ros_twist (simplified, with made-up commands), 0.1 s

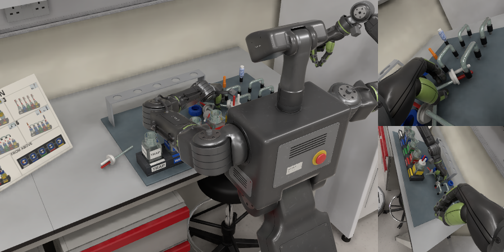R 311 -392 281, 1 1 -100, 69 72 2, 0, tips 15 41 124, 24 50 125, 6 50 125, -10 41 60, -21 40 54. L 581 -158 27, 12 -29 -95, -73 62 -28, 19, tips 15 -30 124, 24 -64 125, 7 -64 125, -10 -41 66, -21 -39 60. Base. Camera -669 663 1038, 70 -38 -60, -49 -87 -2

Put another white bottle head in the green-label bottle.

right_twist: {linear: {x: -0.003, y: 0.001, z: 0.001}, angular: {x: 0.00, y: 0.00, z: 0.00}}
right_gripper: {position: 0.000}
right_thumb: {thumb_x: 0.000, thumb_y: 0.000, thumb_z: 0.000}
right_index: {index_x: 0.000, index_y: 0.000, index_z: 0.000}
right_middle: {middle_x: 0.000, middle_y: 0.000, middle_z: 0.000}
right_ring: {ring_x: 0.000, ring_y: 0.000, ring_z: 0.000}
right_little: {little_x: 0.000, little_y: 0.000, little_z: 0.000}
left_twist: {linear: {x: 0.000, y: 0.000, z: 0.000}, angular: {x: 0.00, y: 0.00, z: 0.00}}
left_gripper: {position: 0.019}
left_thumb: {thumb_x: 0.000, thumb_y: 0.000, thumb_z: 0.000}
left_index: {index_x: 0.000, index_y: 0.000, index_z: 0.000}
left_middle: {middle_x: 0.000, middle_y: 0.000, middle_z: 0.000}
left_ring: {ring_x: 0.000, ring_y: 0.000, ring_z: 0.000}
left_little: {little_x: 0.000, little_y: 0.000, little_z: 0.000}
cmd_vel: {linear: {x: 0.000, y: 0.000}, angular: {z: 0.00}}
